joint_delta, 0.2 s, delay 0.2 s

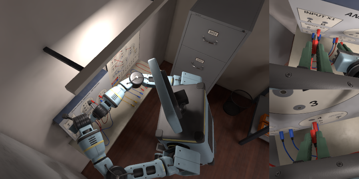R joints 126 -6 -104 59 -104 76 -92, 654 44 198, 47 -12 -87, -33 -94 -5, 11. L joints 132 32 -85 76 -93 80 -153, 670 177 352, 44 -15 -88, -32 -95 0, 11. Torso joints 400. Base. Camera 253 468 1346, 12 -53 -84, -97 -23 1

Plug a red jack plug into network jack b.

R479494492471493480483489 L499500501500501499495489 B500500500
